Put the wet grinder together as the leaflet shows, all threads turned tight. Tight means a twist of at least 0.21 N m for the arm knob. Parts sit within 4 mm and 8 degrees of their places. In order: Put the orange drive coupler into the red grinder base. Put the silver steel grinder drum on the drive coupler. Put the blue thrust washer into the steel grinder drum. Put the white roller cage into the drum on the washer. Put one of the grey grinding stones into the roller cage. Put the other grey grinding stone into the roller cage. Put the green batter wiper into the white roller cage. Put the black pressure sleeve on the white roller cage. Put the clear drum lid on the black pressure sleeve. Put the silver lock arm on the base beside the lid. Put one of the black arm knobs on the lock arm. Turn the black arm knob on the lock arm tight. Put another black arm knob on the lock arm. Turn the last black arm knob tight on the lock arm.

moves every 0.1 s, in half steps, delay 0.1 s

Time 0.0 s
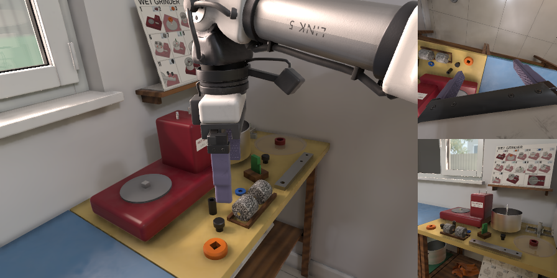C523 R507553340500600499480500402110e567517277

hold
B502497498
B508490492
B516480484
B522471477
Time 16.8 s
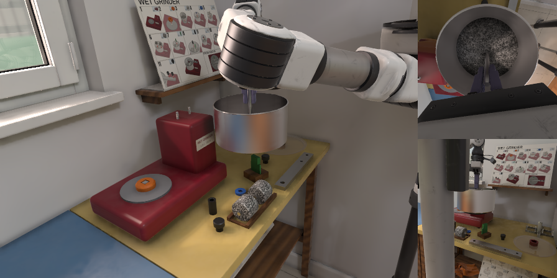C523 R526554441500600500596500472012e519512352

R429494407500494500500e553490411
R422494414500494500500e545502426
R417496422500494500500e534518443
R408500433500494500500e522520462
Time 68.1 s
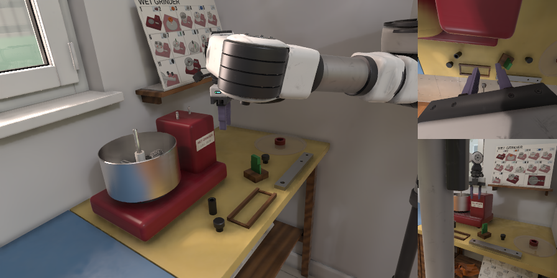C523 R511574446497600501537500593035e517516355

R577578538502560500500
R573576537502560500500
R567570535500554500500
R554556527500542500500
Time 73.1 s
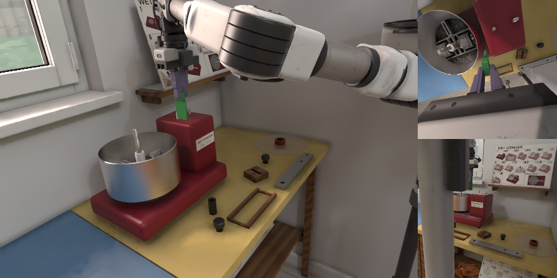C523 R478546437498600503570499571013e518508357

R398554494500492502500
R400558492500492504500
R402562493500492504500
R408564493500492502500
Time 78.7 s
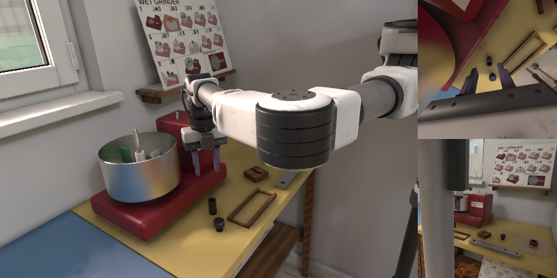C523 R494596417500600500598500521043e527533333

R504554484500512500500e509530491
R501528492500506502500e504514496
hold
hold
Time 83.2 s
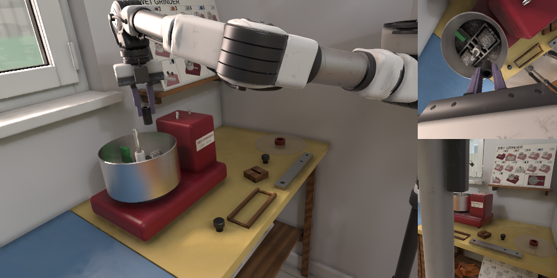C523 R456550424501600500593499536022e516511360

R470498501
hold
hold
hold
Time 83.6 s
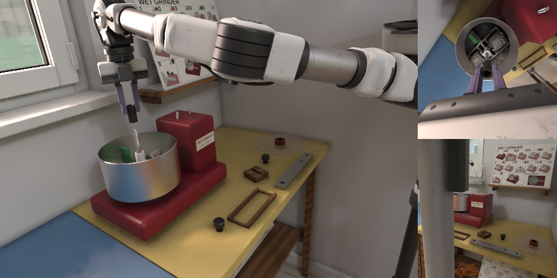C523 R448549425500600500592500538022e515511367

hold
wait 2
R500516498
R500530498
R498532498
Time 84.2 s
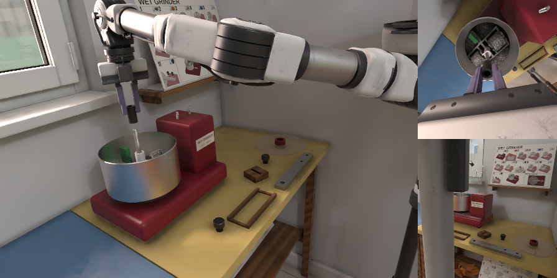C523 R448550424500600500592500538022e515511366

R500524500
R500528500
R500536500
R500544500
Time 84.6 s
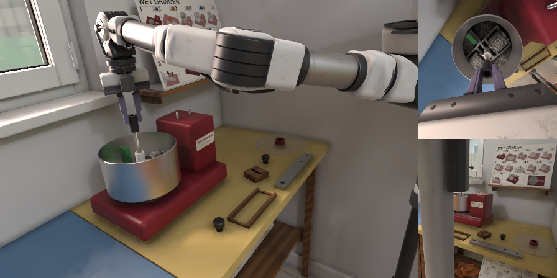C523 R448556424500600500592500538022e514514365

R500548500
R500548500
R500542500
R500534500
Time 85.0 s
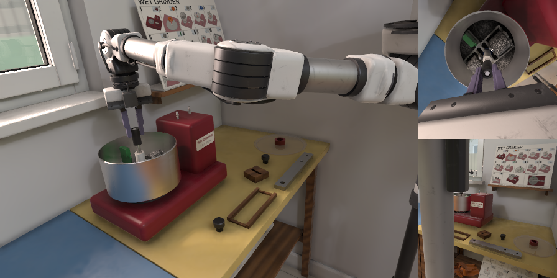C523 R448566424500600500592500538022e514519363

R500524500
R500512500
hold
hold
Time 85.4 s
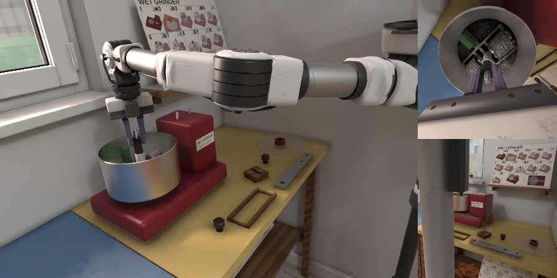C523 R448571424500600500592500538022e514522363

R500502500500500500513
hold
hold
hold
hold
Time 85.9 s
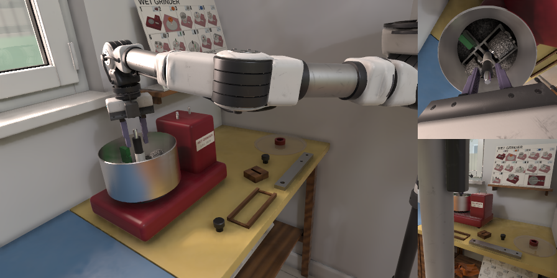C523 R448572424500600500592500538035e514522362

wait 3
R500476500
R500454500500498500529
R502438500
R506438505500500500500
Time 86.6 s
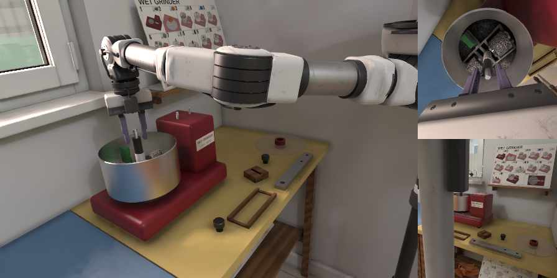C523 R448567424500600500592500539035e514520363

R528450523
R554468545e502488500
R574484561
R584492568
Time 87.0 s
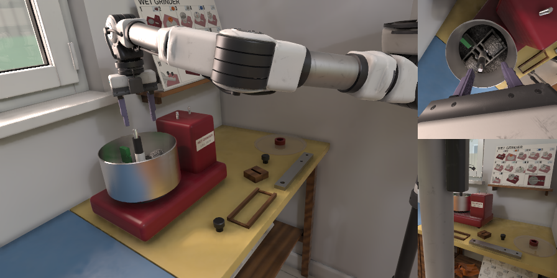C523 R454557429500600500592500539064e515515364

R588498571
R587498573
R587502573
R587506573
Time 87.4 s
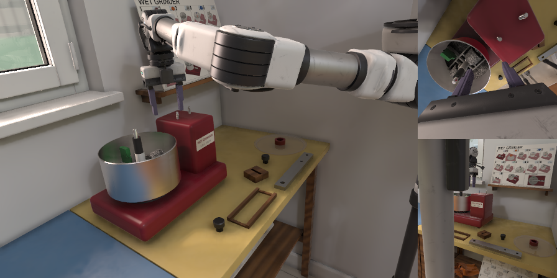C523 R471556443500600500592501539064e514513366

R588510571
R588512571
R586518569
R586524569
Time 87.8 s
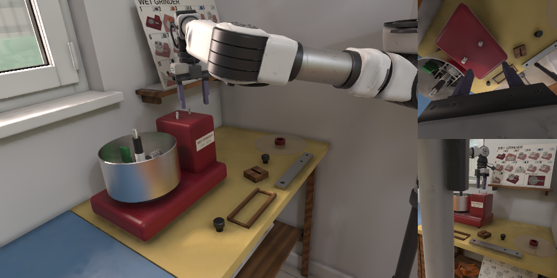C523 R490557459500600500592501539064e513512373

R586530569
R586534569
R582540564
R580544562e496526558
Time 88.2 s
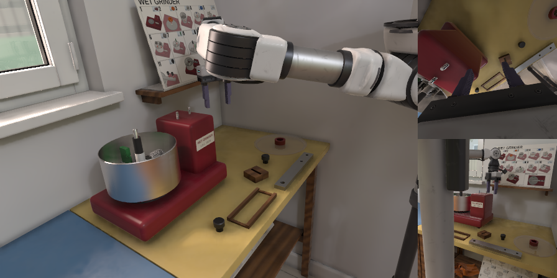C523 R507563473500600499592501539064e512513384

R579552560e498528558
R579558558
R577560558
R575562555
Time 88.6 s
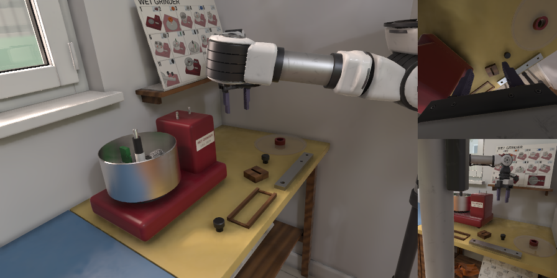C523 R523574486500600499592501539064e512518397

R573564553
R573564553
R575564555
R575564555
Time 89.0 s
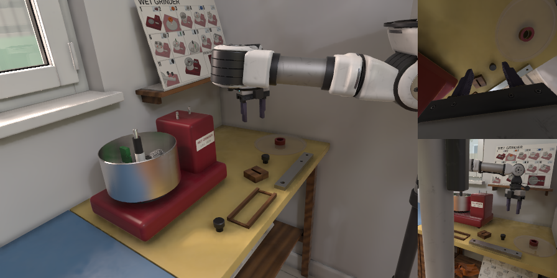C523 R539587498500600499592501539064e514524412

R575562555
R575560555
R573558555
R567552551
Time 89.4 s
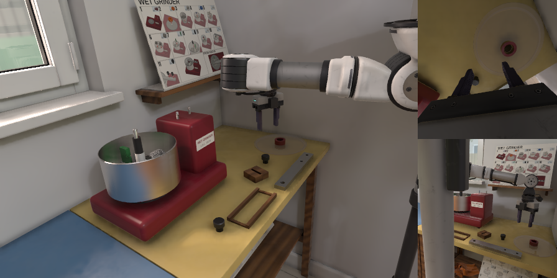C523 R554600510500600499592501539064e520531428

R552542539
R538526528
R519514514
hold
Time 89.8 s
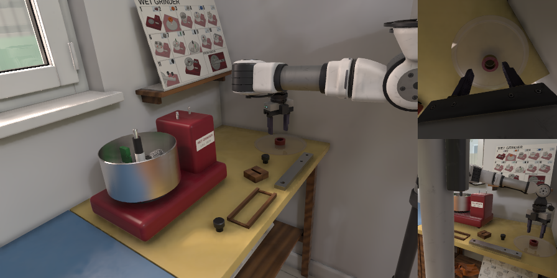C523 R566609519500600499592501539064e527536439

hold
hold
hold
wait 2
R501514494
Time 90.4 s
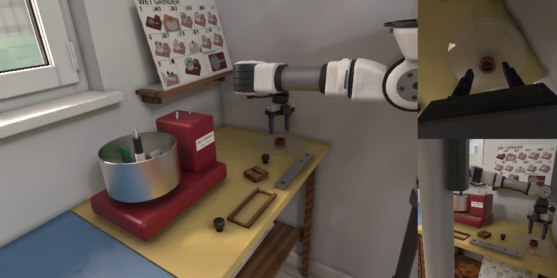C523 R566610519500600500592500539064e527536440

R501528488
R501540490
R501542494
R502536496
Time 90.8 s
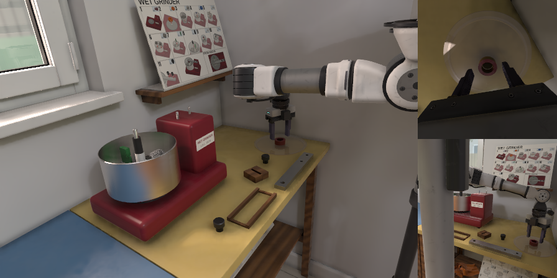C523 R567616518500600500592500539064e527538439

R500522500
R500510500
R500504500
hold
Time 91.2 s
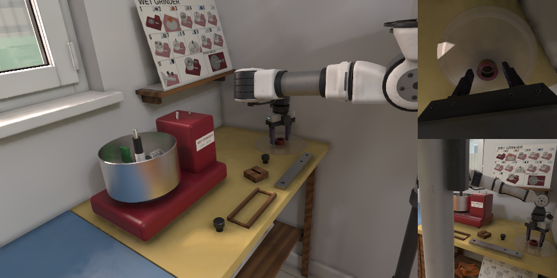C523 R567620517500600500592500539064e527541439

R500500500500500500467
hold
hold
hold
hold
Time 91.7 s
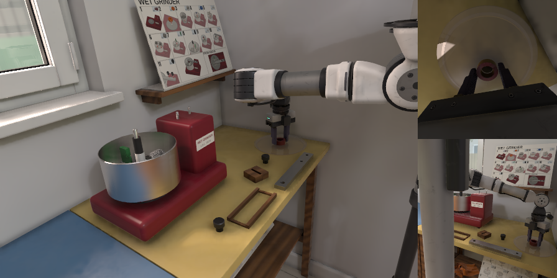C523 R567620517500600500592500539043e527541439

hold
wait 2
R496482496
R489460491
R476438478502502500500
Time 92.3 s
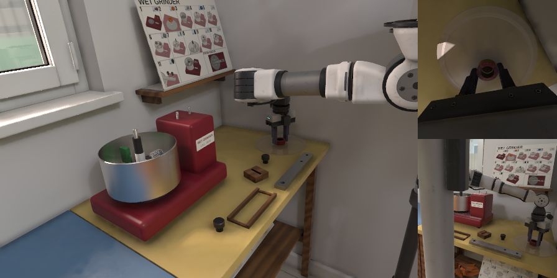C523 R567619517500600500592500539043e527541439

R463424464502504498500
R454418455500504498500
R450416453498504500500e468458441
R450416451498504500500e472462441
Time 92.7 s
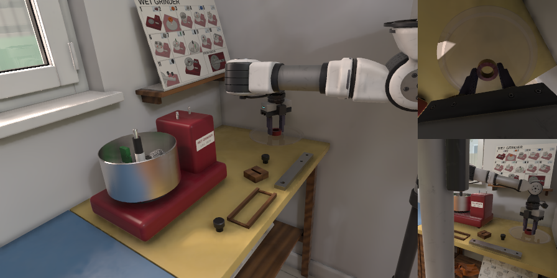C523 R560605510500600501593499537043e521532429

R449416449498506500500
R447414449
R447418449500504500500
R445420448500504500500
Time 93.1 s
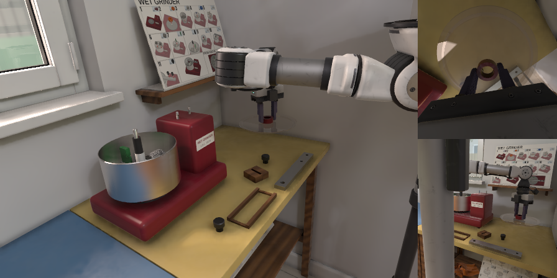C523 R549587500500600500594500534043e515524416

R443422446500506500500
R441424446
R439428446498504500500
R433432443498504500500
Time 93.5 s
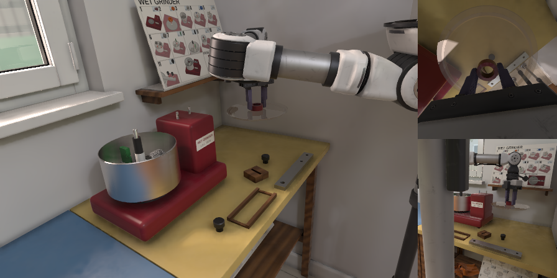C523 R538571488500600501595500530043e513516401

R429436443500506500500
R425444443
R419454442500504502500
R413464441498504502500e501498446
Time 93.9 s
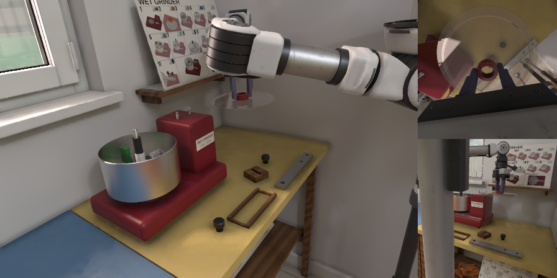C523 R523558476500600501596499527043e512511387

R411472441498506500500
R409482441500504500500
R407488441500504502500
R407494441500504502500
